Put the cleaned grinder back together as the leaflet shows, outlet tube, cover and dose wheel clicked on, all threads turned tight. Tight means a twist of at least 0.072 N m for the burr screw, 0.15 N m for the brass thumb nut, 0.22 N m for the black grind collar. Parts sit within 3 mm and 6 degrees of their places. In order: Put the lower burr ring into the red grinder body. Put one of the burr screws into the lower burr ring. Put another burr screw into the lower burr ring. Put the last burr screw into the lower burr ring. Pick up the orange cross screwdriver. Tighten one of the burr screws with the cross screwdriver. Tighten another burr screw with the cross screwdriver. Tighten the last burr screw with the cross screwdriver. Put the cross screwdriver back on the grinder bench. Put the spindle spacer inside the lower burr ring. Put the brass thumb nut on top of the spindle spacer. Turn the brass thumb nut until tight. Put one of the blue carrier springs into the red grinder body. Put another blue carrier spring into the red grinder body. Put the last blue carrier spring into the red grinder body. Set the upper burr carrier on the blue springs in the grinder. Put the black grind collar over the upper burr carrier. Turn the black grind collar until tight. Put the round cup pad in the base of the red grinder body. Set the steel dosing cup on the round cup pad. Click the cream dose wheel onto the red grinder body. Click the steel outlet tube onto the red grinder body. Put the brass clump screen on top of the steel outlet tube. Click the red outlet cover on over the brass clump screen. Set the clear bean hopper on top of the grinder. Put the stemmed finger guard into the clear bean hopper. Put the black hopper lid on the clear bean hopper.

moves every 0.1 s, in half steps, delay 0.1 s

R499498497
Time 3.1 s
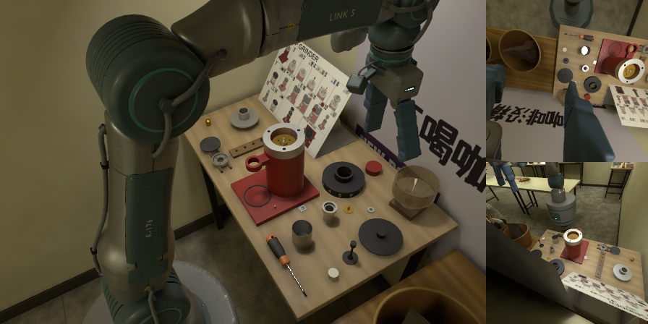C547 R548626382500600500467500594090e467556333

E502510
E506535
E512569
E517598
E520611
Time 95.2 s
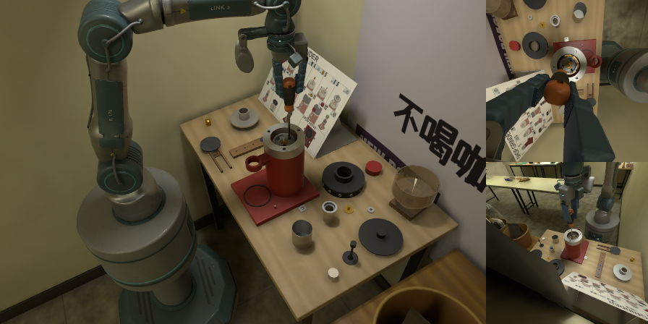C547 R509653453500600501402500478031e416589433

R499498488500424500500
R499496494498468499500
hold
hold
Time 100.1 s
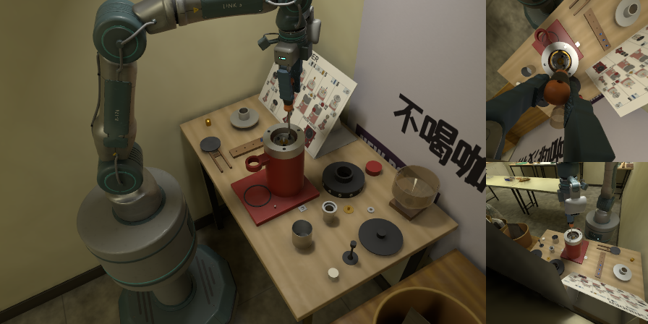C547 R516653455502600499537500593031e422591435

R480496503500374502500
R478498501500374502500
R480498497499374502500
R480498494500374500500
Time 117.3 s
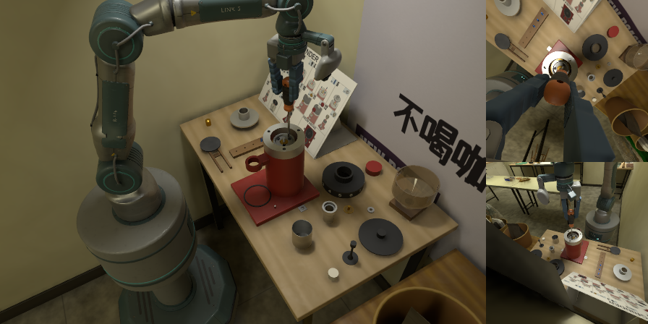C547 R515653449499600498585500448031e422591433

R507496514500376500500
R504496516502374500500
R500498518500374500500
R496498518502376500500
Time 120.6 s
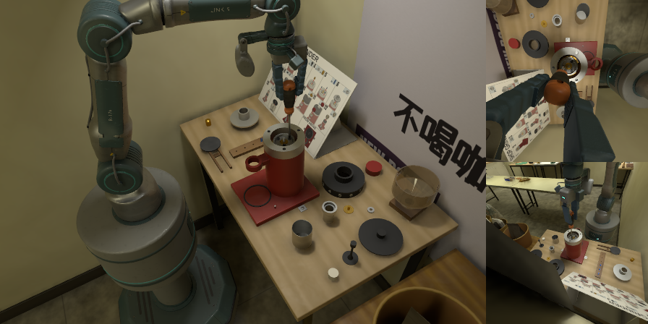C547 R509655454500600500400500495031e417589433

R510502510502626498500
R514502507501626497500
R517502503502626499500
R517502499501626499500
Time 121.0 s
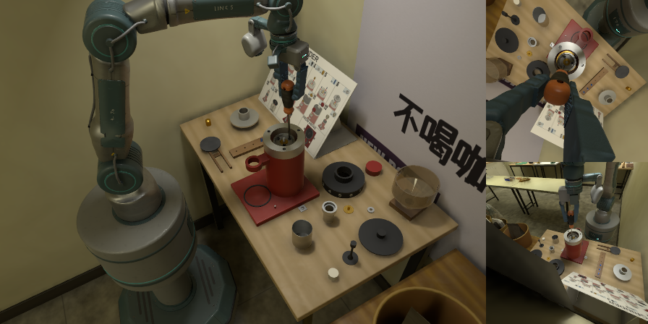C547 R511655456501600500432501573031e419590434

R515502495501626498500
R513502492501626498500
R513502487500626498500
R510502485500626500500
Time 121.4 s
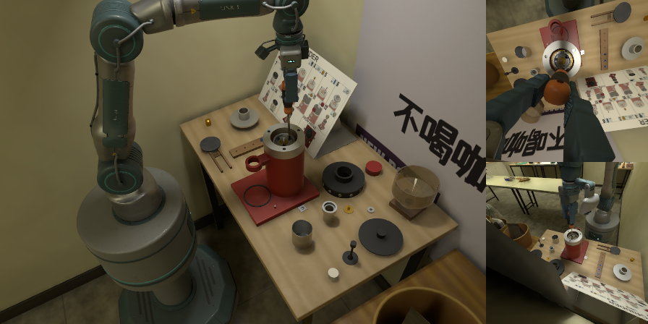C547 R515655456501600500512500599031e422591435

R506502483498626501500
R503502482497626499500
R499502482497626500500
R496502481498626499500
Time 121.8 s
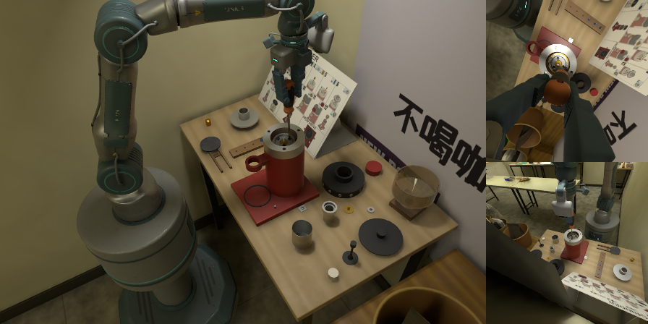C547 R517655453501600499590500545031e423591434

R492502480498624499500
R488502482498624500500
R485502485498626502500
R484502488498618501500
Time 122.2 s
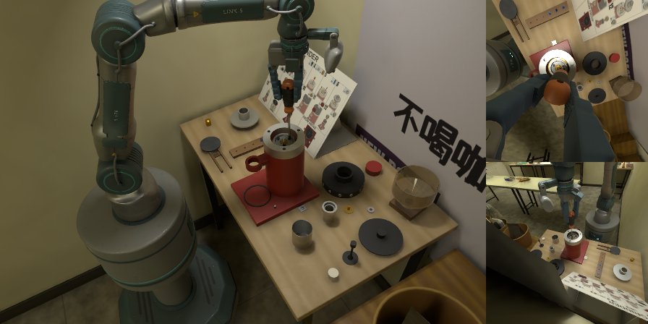C547 R516655450500600499596499471031e423591433

R487500494498578501500
R492500497499532501500
hold
R497500497499500502500
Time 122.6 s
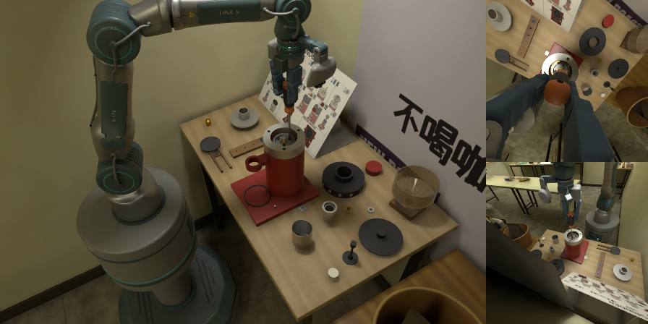C547 R514655448500600499565499424031e421591433

hold
R496496499
R496488499
R500482500499474502500
R506484502499426502500
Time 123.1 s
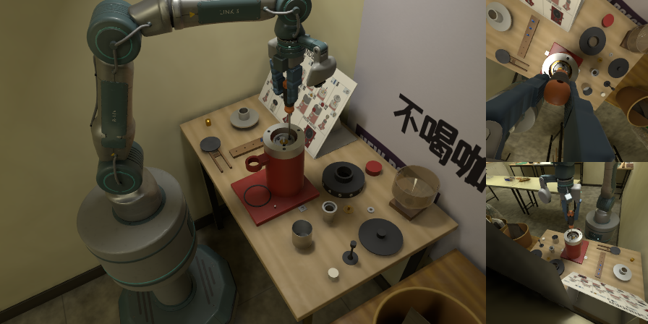C547 R514654448499600499565499424031e421590433

R513494509499390501500
R511498514500376500500
R508498516500376500500
R502498516502374500500
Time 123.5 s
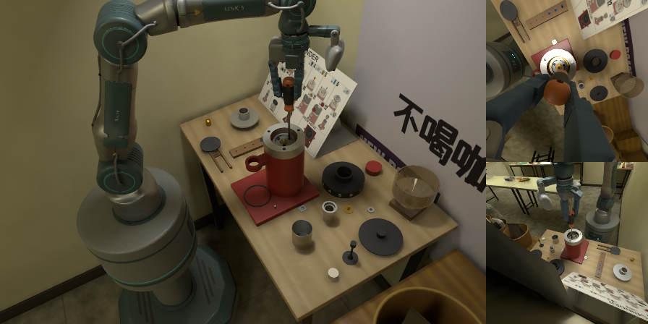C547 R517653450500600498599500488031e424591434

R500498518502374500500
R496498518502376500500
R493498516500376500500
R488498516500374500500
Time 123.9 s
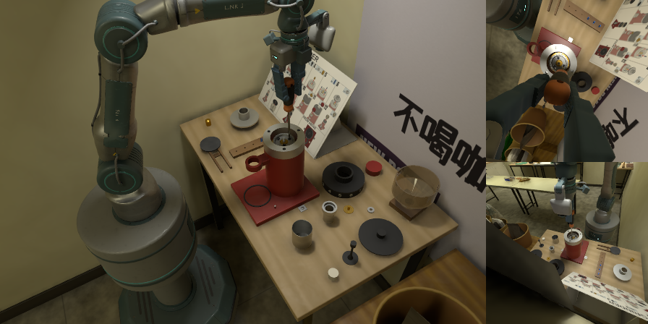C547 R517653453501600499573500568031e424591434

R485496513500374500500
R483496511501374502500
R481496505501376502500
R480498503500376502500
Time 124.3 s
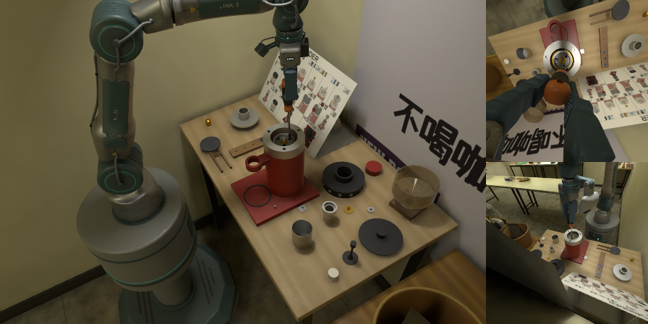C547 R514653456501600500484500599031e421591434

R480498499500374500500
R480498496500374500500
R482498490499374502500
R483498488499374501500
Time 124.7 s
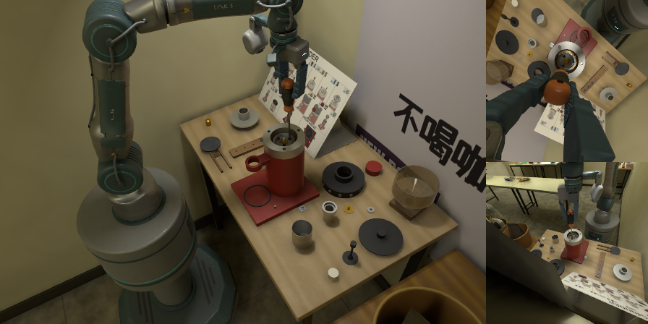C547 R511654456501600501420500560031e418590434

R488498484498374501500
R490496482500374500500
R492498483500374500500
R496498483500376500500
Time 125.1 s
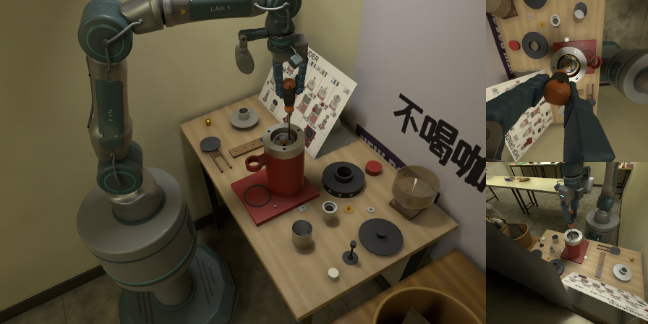C547 R509654453499600501403500477031e417589433

R499498485498402499500
R501496491498446499500
hold
hold
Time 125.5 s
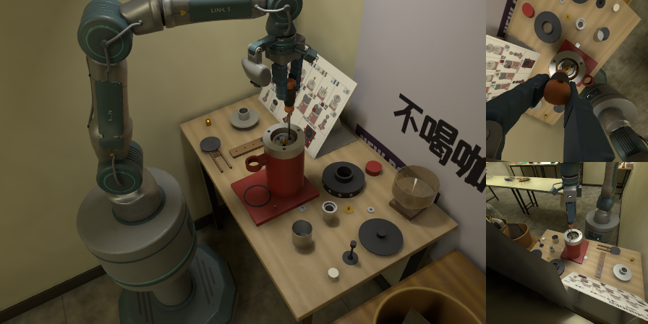C547 R509654450499600500430499429031e417589432

hold
R497504500
R497512503500508500500
R497510508500548500500
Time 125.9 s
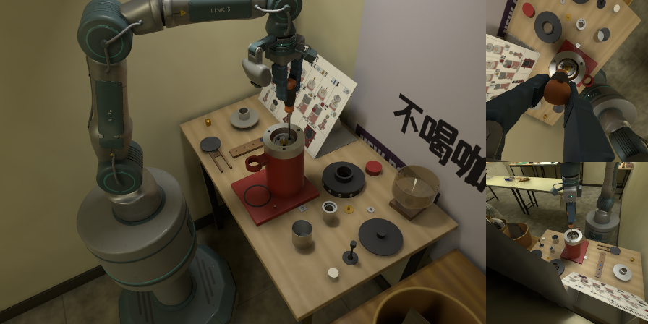C547 R509654450499600500430499429031e417589432

R496504513501592499500
R498502516501620498500
R502502517501626498500
R506500516500628500500
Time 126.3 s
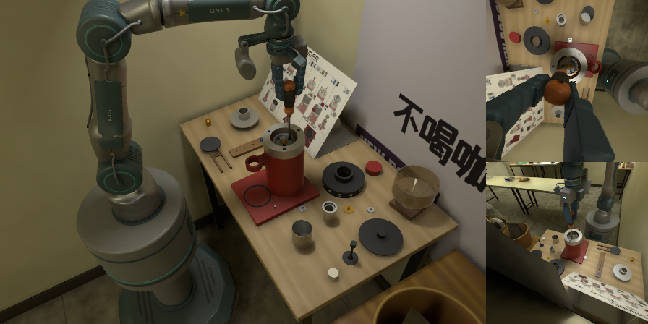C547 R509655453500600501401500484031e416589433

R509500514500628500500
R512500510502628498500
R513500505501626497500
R516500501502626499500
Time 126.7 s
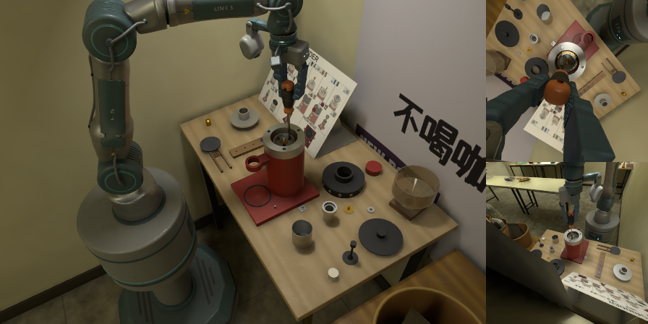C547 R511655456501600500425500566031e418590434

R517500499500626500500
R516500496498628499500
R515502492499628497500
R511500487498628498500
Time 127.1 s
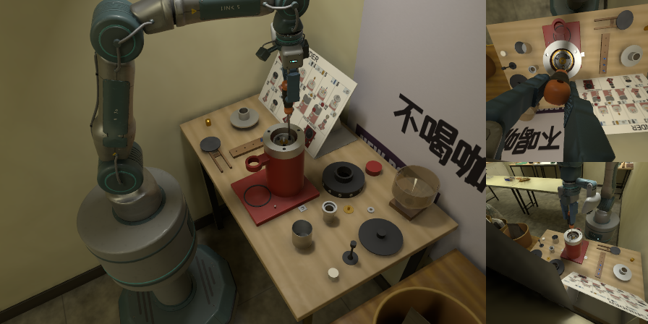C547 R515655456501600500503500600031e421591435

R510500482500628498500
R506500481499628498500
R504500481497618499500
R501502487497578500500
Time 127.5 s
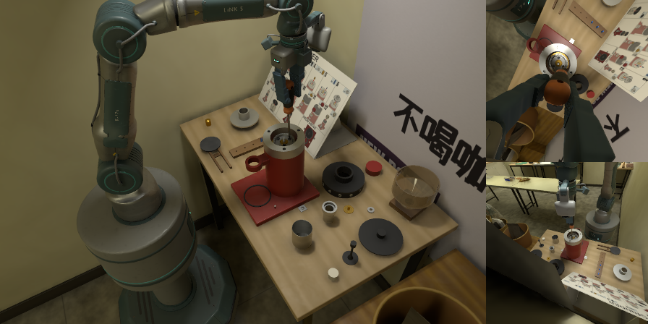C547 R517655453502600500579499561031e423591434

hold
hold
hold
R496500489497550501500
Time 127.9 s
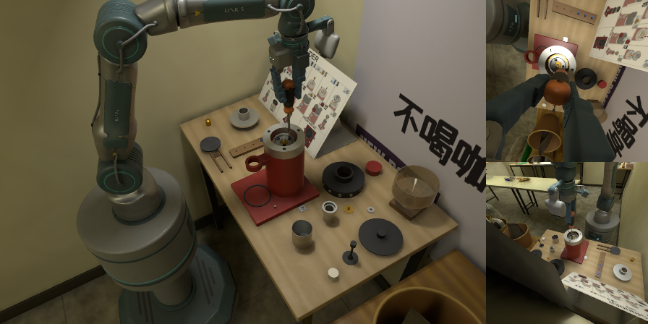C547 R517655452501600499591499541031e424591434

R494500484497590501500
R494500485497578501500
hold
hold
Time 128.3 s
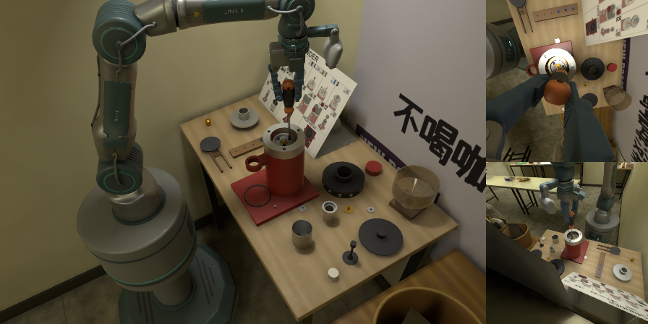C547 R517655451501600499600499499031e423591433

hold
R496500498498500500500
hold
hold
hold
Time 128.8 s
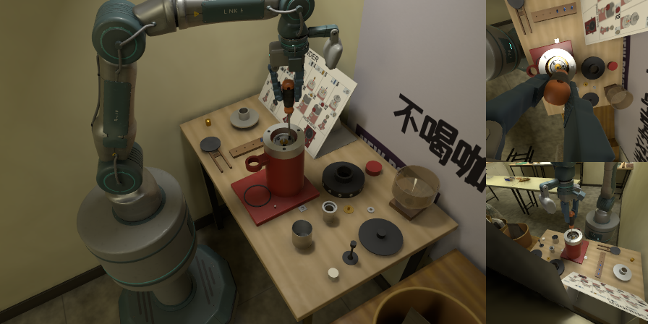C547 R517655451501600499600499498031e423591433

R496500496498528502500
R494500492498550502500
R493500493498542500500
R495500497498518500500
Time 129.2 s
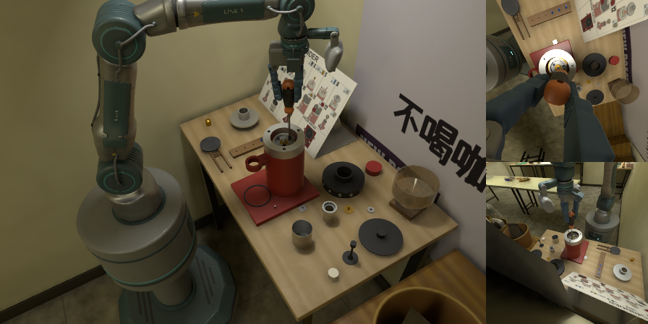C547 R516655450500600499598499482031e423591433

hold
R498500499
hold
R495490497
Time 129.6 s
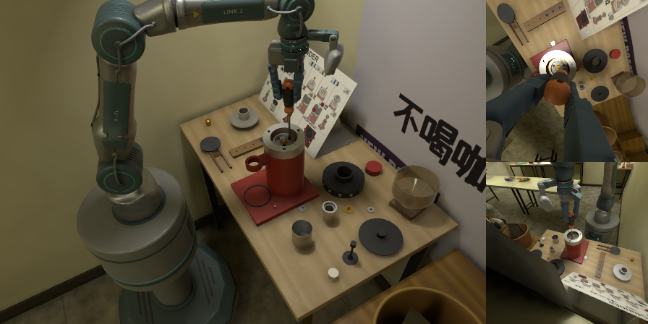C547 R516655450500600499597499474031e423591433

R496470499
R497460503498476501500
R496460509498430501500
R497488515498390502500
R497500518500376502500
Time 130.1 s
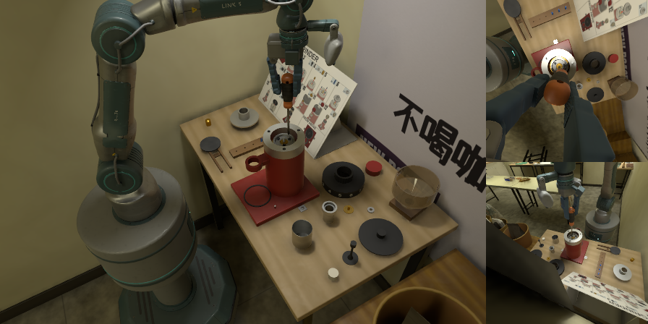C547 R516650450501600498600499494031e423591434

R491500519502376500500
R485498518502376501500
R480496516500376500500
R479498515500376500500
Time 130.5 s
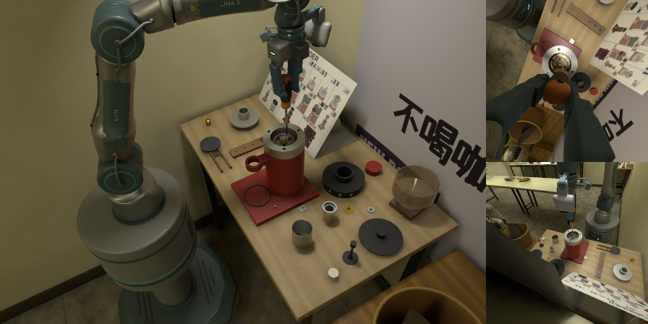C547 R514651454502600498562500579031e421590434

R477498512501376502500
R475498507501376502500
R474498503500374502500
R472498502500374500500
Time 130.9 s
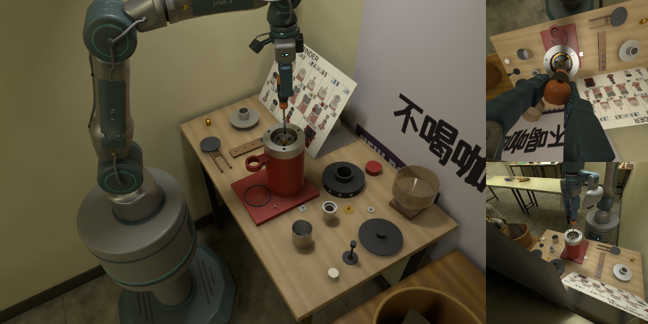C547 R511651456502600500491500600031e418590434

R473496498500376500500
R473496494499376502500
R475498488499376501500
R478498486498374501500
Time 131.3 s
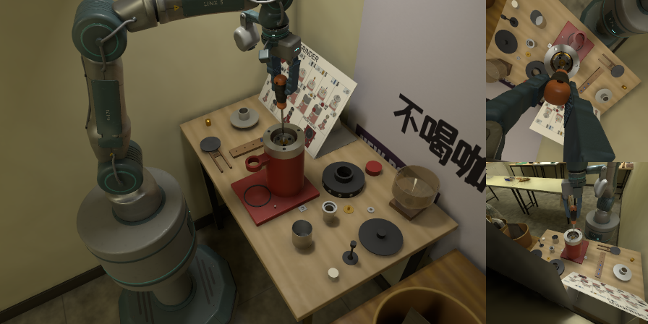C547 R506651456501600501418500557031e413588433

R480496484500374500500
R485498483498374500500
R489498482498376500500
R492498481498376499500
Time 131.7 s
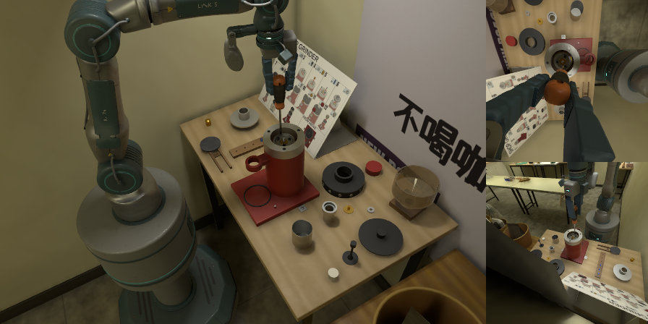C547 R502651453499600501407500464031e410588432

R497496485500376500500
R500496484500374500500
R501498489500400500500
R499498494500446500500
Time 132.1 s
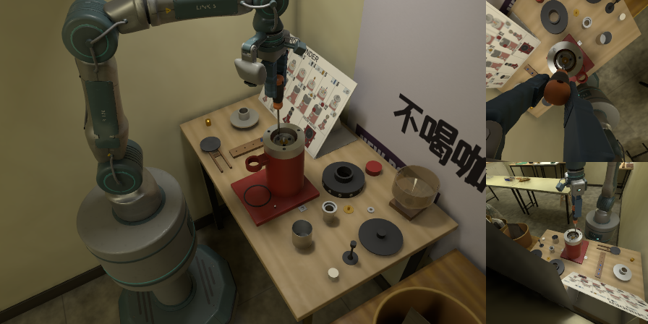C547 R502651450499600500457500410031e410588431

hold
hold
hold
hold
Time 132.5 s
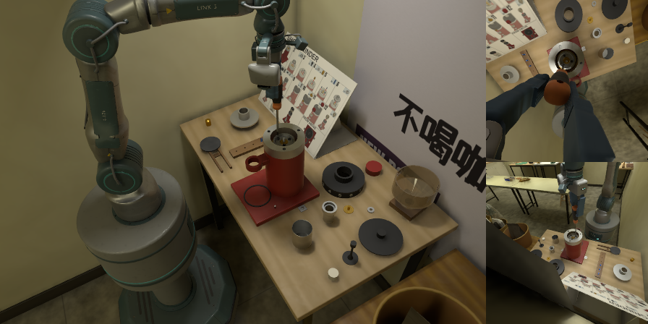C547 R502651449499600500479499402031e410588431

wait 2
R498506500500498498500
R498514500
R498516500
R496512501500508500500
R493506506502550500500
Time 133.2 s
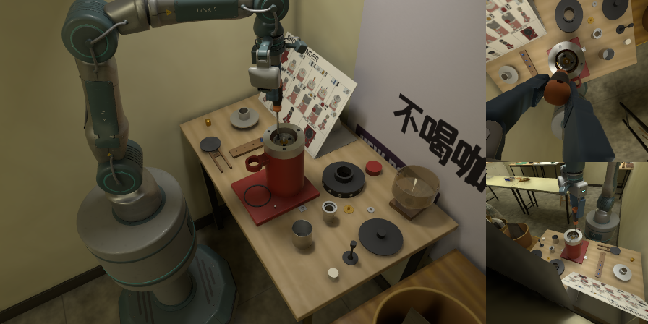C547 R502653449499600499480499402031e410588431

R490504510502596500500
R491502516500624500500
R492502518500628500500
R498504518501628499500
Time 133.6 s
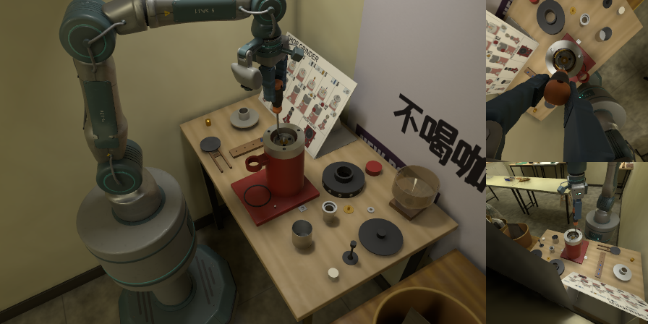C547 R501654451499600500432500426031e409587431

R500502517501628498500
R504502517503630499500
R510500514502630500500
R513500511502628500500
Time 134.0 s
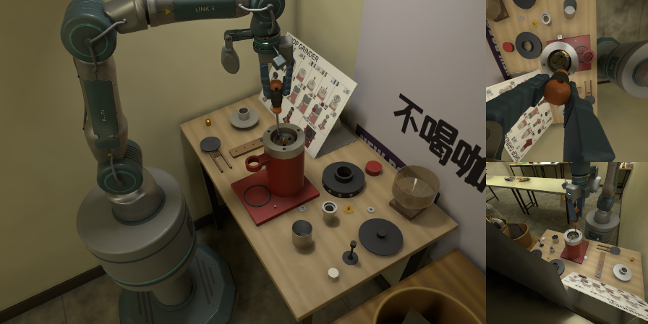C547 R501654455500600500400500507031e409588432

R515500508502628499500
R515502505501628497500
R515502502500630497500
R517502497500628500500
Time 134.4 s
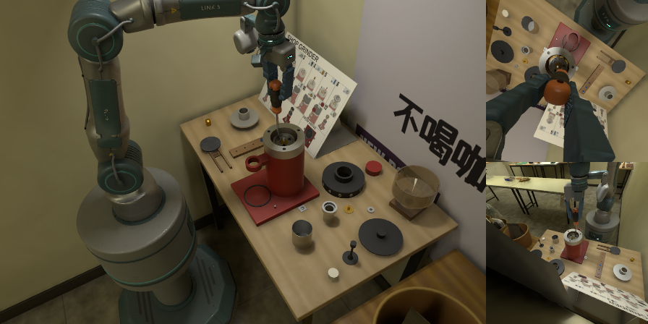C547 R504654457501600501443500582031e412588433

R516500491500628500500
R514500488500628498500
R509500485500630498500
R506500484499630498500
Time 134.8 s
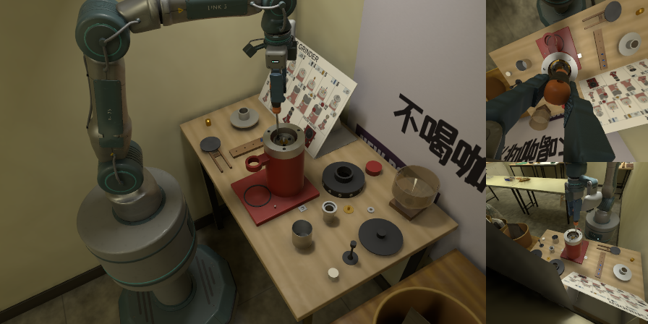C547 R508654455501600500538500592031e415589433

R504502482500630500500
R500502482500628500500
R497502481500628500500
R492502482500628500500
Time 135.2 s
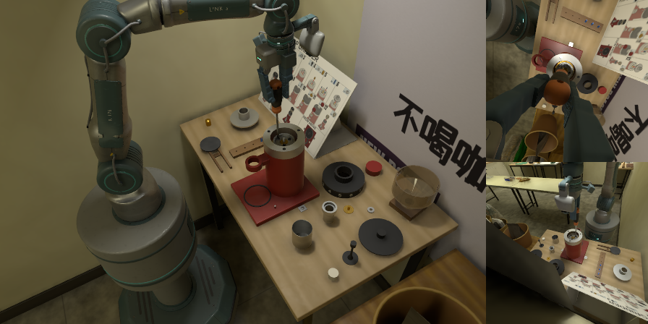C547 R509655452501600499592499538031e416589433

R489502484500630500500
R483502487500630500500
R483500490500620500500
R488500495498578501500
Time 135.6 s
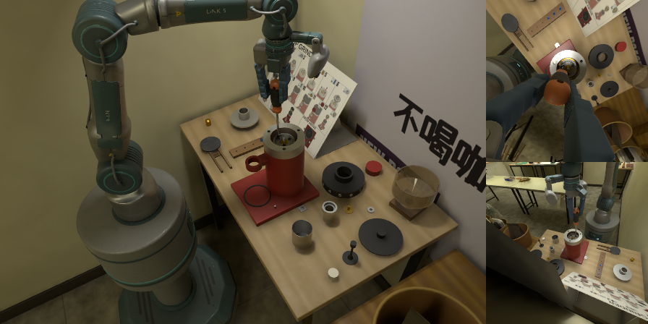C547 R507655449501600499588499452031e414589432

R493500498498532501500
hold
R496500499500500500500
hold
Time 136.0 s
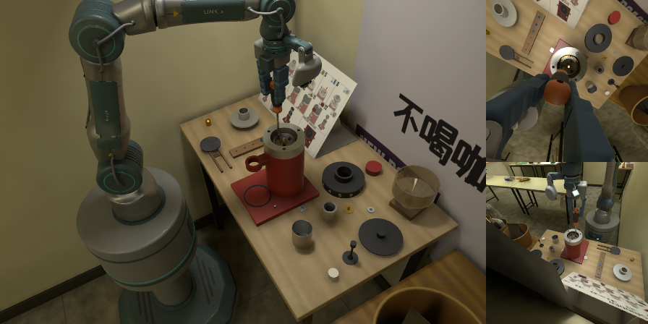C547 R506655448500600499566499425031e413588432

R497496500
R497488500
R502482501500472500500
R507486504500428500500
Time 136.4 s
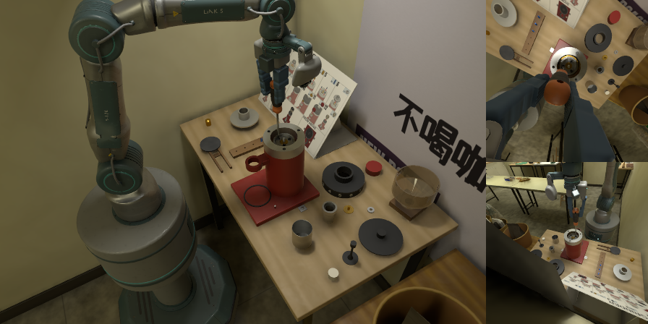C547 R506654448500600499566499425031e413588432

R511492508500390500500
R511498512500376500500
R507498514500374500500
R503498516500376500500
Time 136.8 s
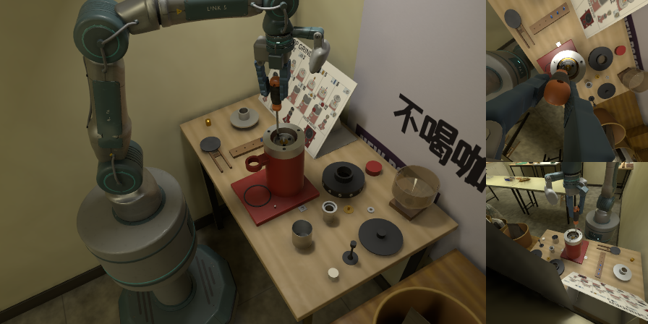C547 R508652450500600499598500479031e415589432

R500498518500376500500
R498498518500376500500
R492498518500374500500
R488496516500374500500
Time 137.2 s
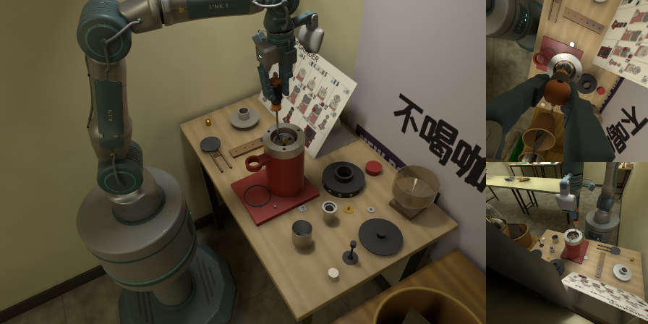C547 R509653453501600499579500561031e416589433

R485496513500374500500
R485498510501376502500
R483498507501376502500
R480498503500374500500
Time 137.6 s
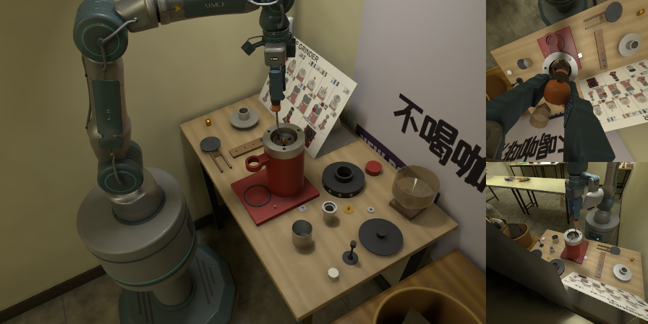C547 R507653456502600500505500600031e414589433

R478498500500374500500
R478498495500374500500
R483498493499374502500
R485498487499374501500
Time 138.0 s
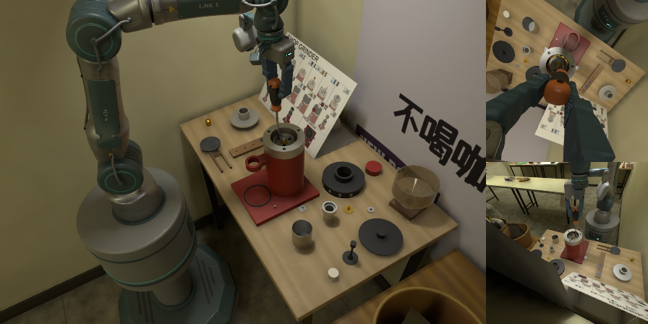C547 R503653456501600501419500559031e410588432

R486498485498374501500
R488496483500376500500
R494496482500376500500
R498498482498374500500
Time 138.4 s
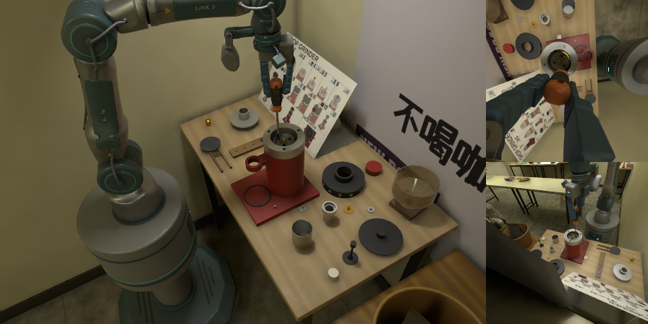C547 R501653454500600501401500487031e409588432

R501500485498400499500
R498498492498446499500
hold
hold
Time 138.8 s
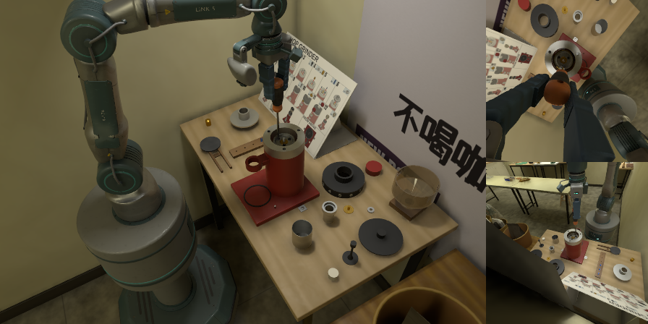C547 R501653451499600500430499429031e409588431

R499498501501500499500
hold
hold
R497496500500500500500
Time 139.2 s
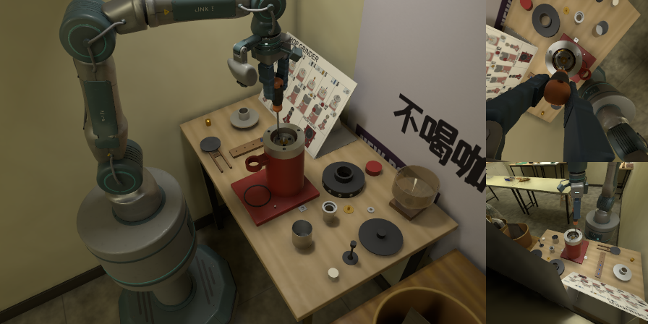C547 R501653451500600500430500428031e408587431

hold
R497502500
R496508499
R496510501500526500500
R496506510500572500500
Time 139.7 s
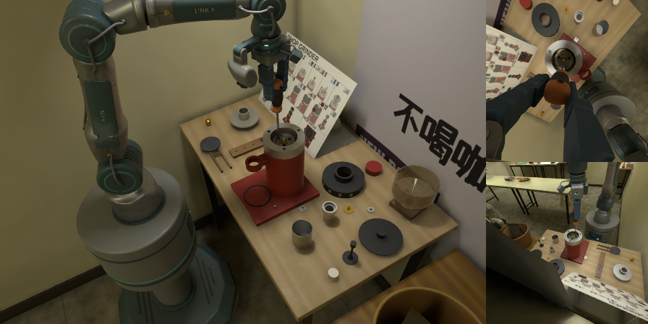C547 R501655451500600500427500432031e408587431

R498502517500608500500
R501500517500622500500
R504500517502626501500
R508500514502626498500
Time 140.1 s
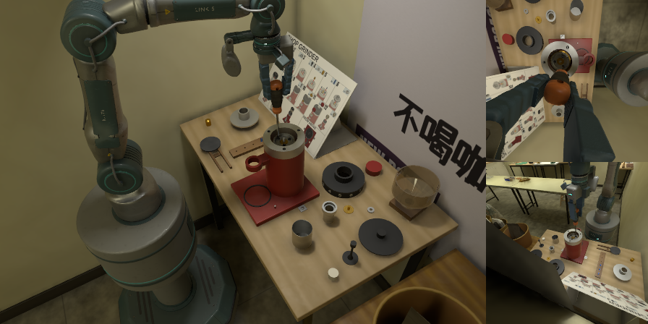C547 R501655454500600500400500493031e409588432

R511500512502626498500
R513500509501626498500
R516500505500626500500
R517500501500626500500
